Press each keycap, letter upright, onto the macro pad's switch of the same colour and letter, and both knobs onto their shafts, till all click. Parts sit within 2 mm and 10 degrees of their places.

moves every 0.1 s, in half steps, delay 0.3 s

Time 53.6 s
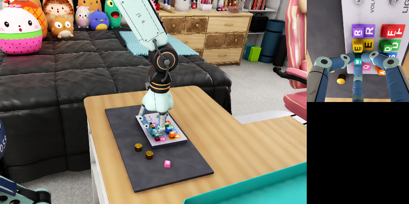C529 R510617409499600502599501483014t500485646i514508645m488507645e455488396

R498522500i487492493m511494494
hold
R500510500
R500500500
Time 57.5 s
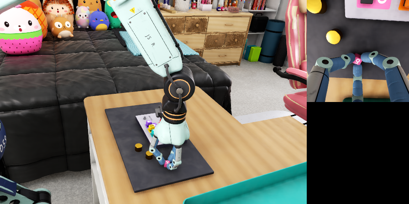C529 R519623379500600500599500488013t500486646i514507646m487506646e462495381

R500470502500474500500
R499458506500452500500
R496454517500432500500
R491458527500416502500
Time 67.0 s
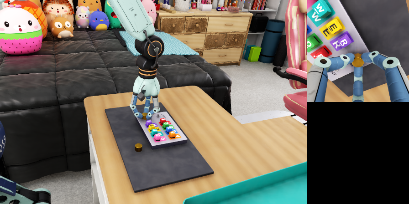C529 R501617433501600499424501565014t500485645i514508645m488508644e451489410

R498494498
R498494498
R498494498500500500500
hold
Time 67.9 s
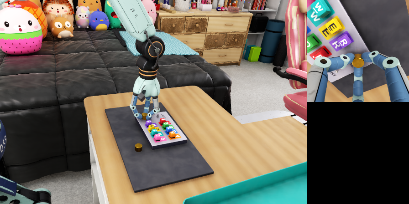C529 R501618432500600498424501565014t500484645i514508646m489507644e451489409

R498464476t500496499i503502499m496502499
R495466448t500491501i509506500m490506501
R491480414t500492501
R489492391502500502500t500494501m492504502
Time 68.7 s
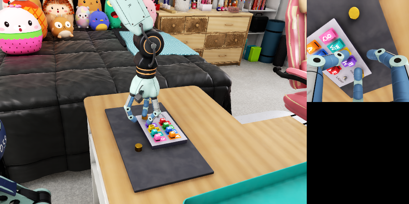C529 R499609409500600500424500565039t500473647i525514647m477514646e448479396

R496534466
R499526488
hold
R498504502
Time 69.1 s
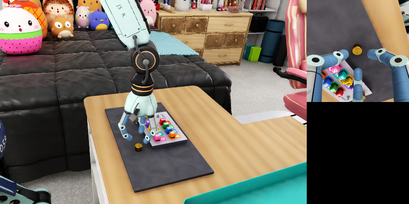C529 R497615395499600500424500565041t500472646i525514647m476514647e450480390

hold
R500500500
R500502500t500505500i495497500m505497500
R502514500t500511500i490494500m510494500
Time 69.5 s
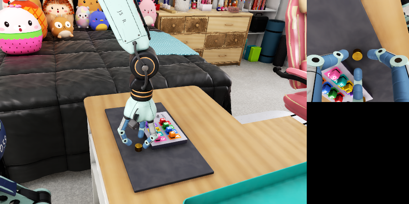C529 R497617395500600500424500565041t500472646i525514647m476514647e451481390

R502524500t500512500i490494500m510494500
R502524500t500503499i496497498m504497498
R500518500t500512494i483490491m517490491
R500510500t500505498i494497497m506496497
Rt500516493i481490490m519490490
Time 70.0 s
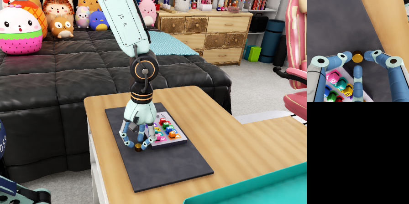C529 R497620394499600500424500565020t500482646i516509647m485509647e454484390

Rt500526485i470483477m530483477
Rt500529482i466480472m534480471
hold
R498500500m533480472
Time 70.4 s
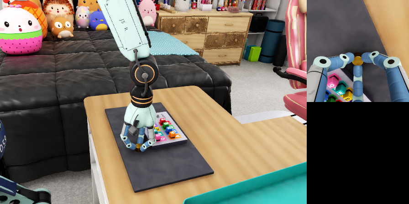C529 R497622394500600500424500565015t500484645i513508645m488508645e454485390

R500488500
R500472504
R508450521
R517440547
R533456581
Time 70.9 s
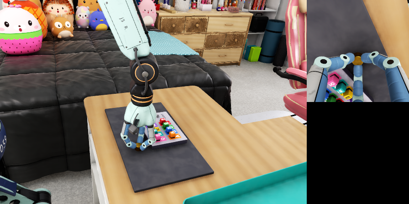C529 R497619395500600500424500565014t500484645i513508645m488507645e452483390

R544480610
R547496622
R544502618
R537504601
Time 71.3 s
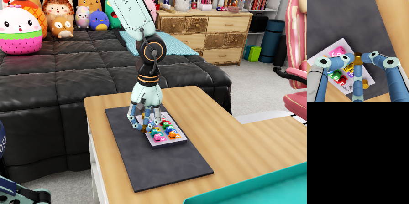C529 R504609411500600499424500565014t500484645i513508645m488507645e450481397

R528508579
R517514547
R508516523502500498500
hold
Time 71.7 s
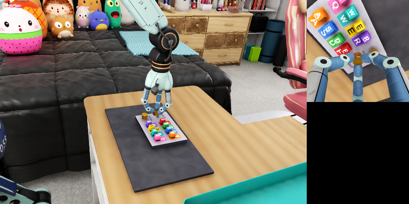C529 R512610433499600499424500565014t500484645i513508645m488507645e453490408

R500502502
R500500500
hold
hold
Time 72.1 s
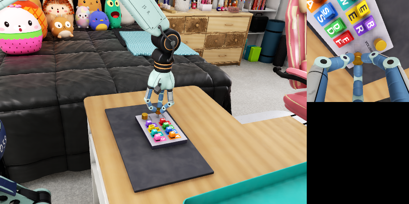C529 R513612436500600500424500565014t500484645i513508645m488507645e454493410

R500502502498500500500
R500506504
R500508504498500500500i468480473m532480472
R500508502
R500512500
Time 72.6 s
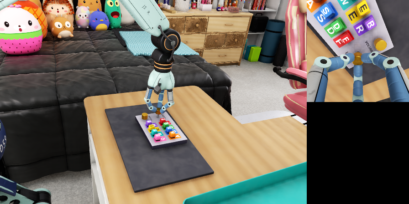C529 R513613437500600499424501565014t500484645i513508645m488507645e454493410

R500516500
R500524500
R500528500
R500530500
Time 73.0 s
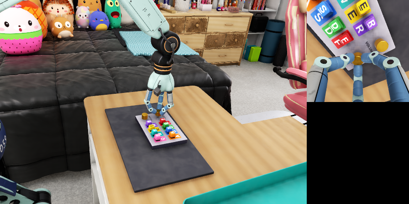C529 R513615437500600499424501565014t500484645i513508645m488507645e455495411

R500534500i467481472m532481472
R500534500
R498532500
R498522500
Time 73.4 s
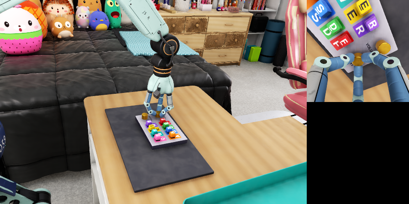C529 R513617437501600499424501565014t500485645i514508644m489508644e455496411

R498514500
R500508500
R500504500
R500504500
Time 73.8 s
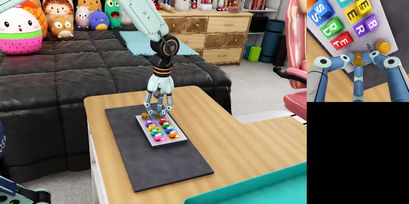C529 R513617437500600499424501565014t500485645i514508644m489508644e455496411

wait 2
R500504500t500515492i481489489m518489489
R500502500t500501500i499500500m501500500
R500494500t500498500i501501500m499501500
R500484500t500496500i503502500m497502500
R500464500t500489500i509505500m490505500
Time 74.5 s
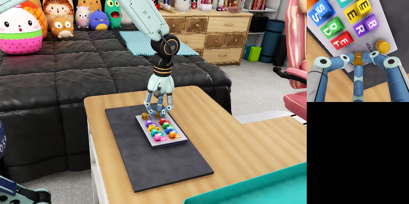C529 R513616437500600499424501565016t500484645i515508645m488508645e455496411

R500446496500500496500t500480501i517510501m481510501
R503426474503500488500t500484501
R507414447506500479500i509505501m489505501
R511426414507500471500
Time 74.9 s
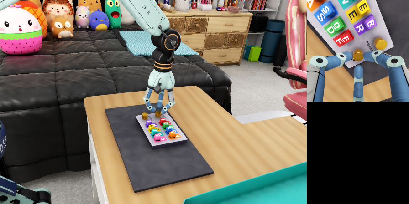C529 R513609437501600499424502565038t500472646i524513646m479514645e452491410

R515448394508500465500t500499500
R514464400510500463500
R512474420508500465500
R507484447505500475500
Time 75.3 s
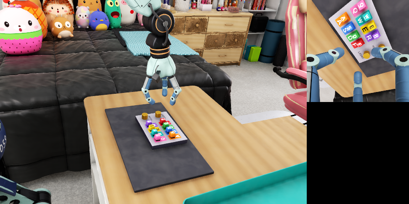C529 R516594420522597504426514566058t500463647i532518646m468518646e442474398

R505492467503500486500
R504496483
R502498496500500498500
R500500500
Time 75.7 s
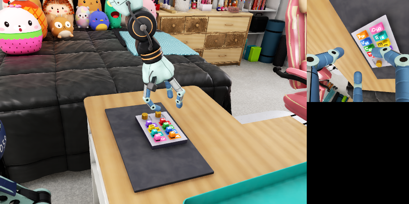C529 R518589407541591509430525567059t500462647i532518646m468518646e437468391

hold
hold
hold
hold
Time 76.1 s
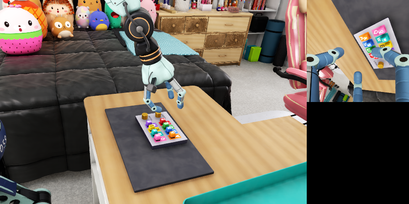C529 R519589406541591509430526566059t500462647i532518646m468518646e437467391

hold
hold
hold
hold
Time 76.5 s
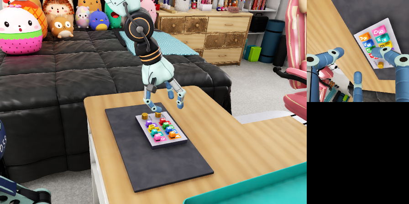C529 R519589407541591509430526566059t500462647i532518646m468518646e437467391

hold
hold
hold
hold
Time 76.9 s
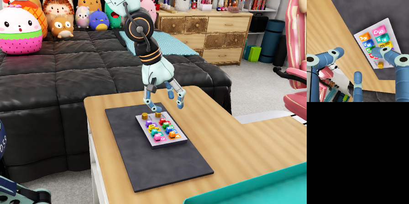C529 R519589407541591509430526566059t500462647i532518646m468518646e437467391

done
